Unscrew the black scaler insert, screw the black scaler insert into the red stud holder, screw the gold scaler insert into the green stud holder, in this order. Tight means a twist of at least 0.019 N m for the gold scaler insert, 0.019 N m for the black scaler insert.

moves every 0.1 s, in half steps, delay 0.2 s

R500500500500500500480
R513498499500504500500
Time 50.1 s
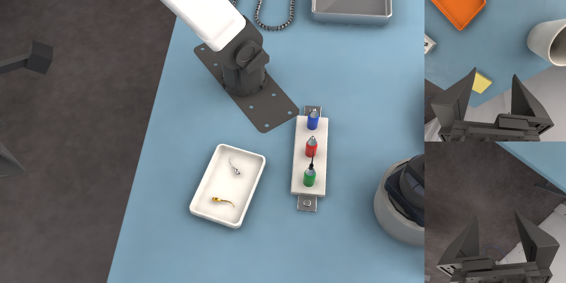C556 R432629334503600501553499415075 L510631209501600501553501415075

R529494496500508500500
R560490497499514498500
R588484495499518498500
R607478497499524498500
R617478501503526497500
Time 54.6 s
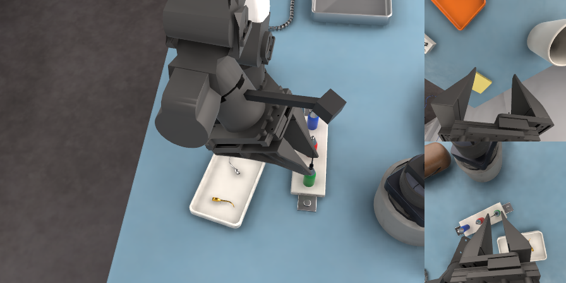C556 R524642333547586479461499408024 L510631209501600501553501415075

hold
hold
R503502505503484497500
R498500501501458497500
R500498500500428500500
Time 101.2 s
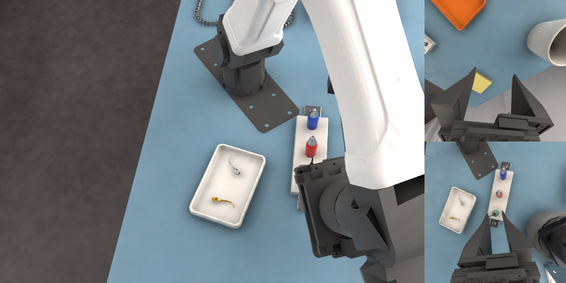C556 R525643333501587549600498501028 L510631209501600501553501415075

R499494498499610498500
R499494498501616497500
R499494498501622497500
R499496498501622497500
R500496500500620496500
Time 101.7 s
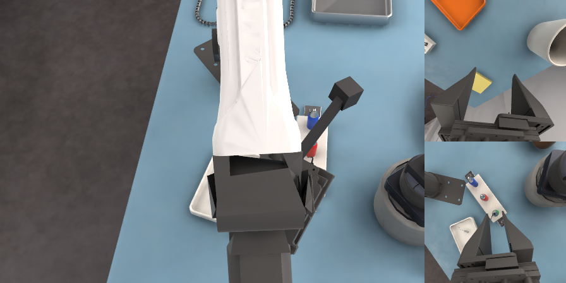C556 R524643332537586533569498428028 L510631209501600501553501415075

R500496500500614496500
R501496502500608496500
R501498502500596496490
R503502505500586496500
R503504505500562496500
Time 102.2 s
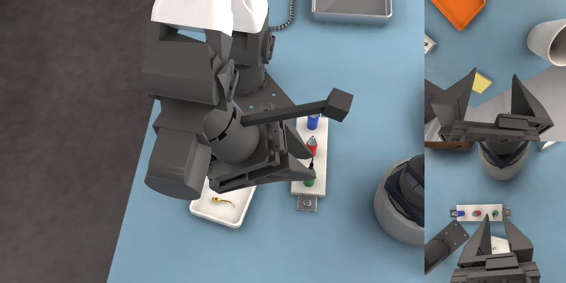C556 R524642332550586491486497401019 L510631209501600501553501415075

R503504505500534496500
hold
R503502501501504497500
R503500501
hold
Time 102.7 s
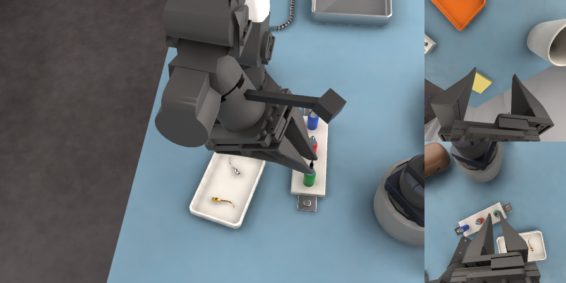C556 R524642333547586478460498408018 L510631209501600501553501415075

hold
R503500501501500497482
hold
hold
R503500501
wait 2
R503500503501496497500
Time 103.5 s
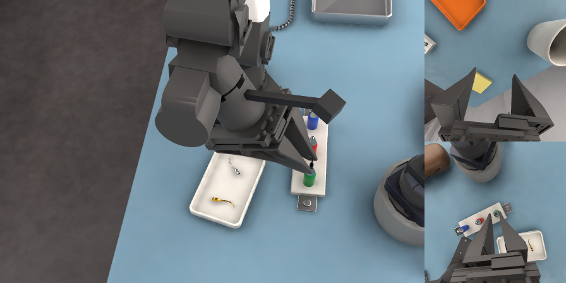C556 R524642333546586477459498409004 L510631209501600501553501415075

R503498501499472498500
R502498499499444498500
R504498498500418500500
R504500500500404500500
R504500500499392503500
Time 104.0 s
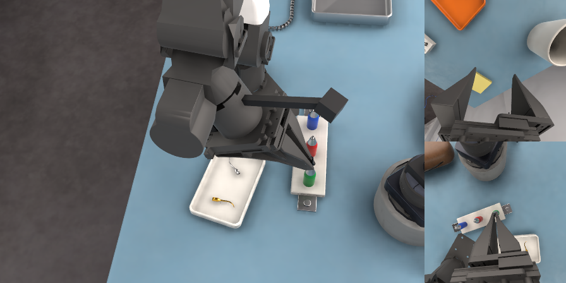C556 R524642333550586488481497402004 L510631209501600501553501415075

R504500498499386503500
R504500498498380501500
R504502498500378500500
R504502500500380500500
R504502500500382500500
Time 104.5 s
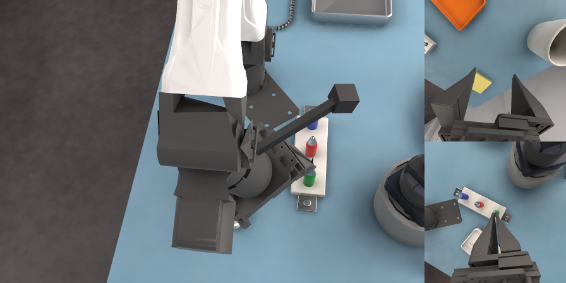C556 R525643333540587531565497424004 L510631209501600501553501415075

R504502500500388500500
R504502500500394500500
R504502500500408500500
R506502499500422500500
R506502499501450502500
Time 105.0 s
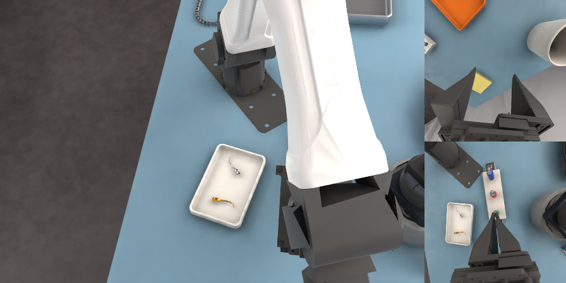C556 R525643333500587549600497506004 L510631209501600501553501415075

R504502500502482499524
R504502500502526499500
R506500499501560497500
R503500497502586499500
R499498498501600497500
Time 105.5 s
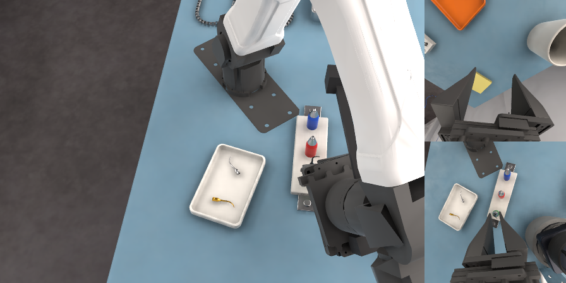C556 R525643333490587548597498523028 L510631209501600501553501415075

R499494498499608498500
R498492496499614498500
R498492496499618498500
R499494498501622497500
R498494501500622496500
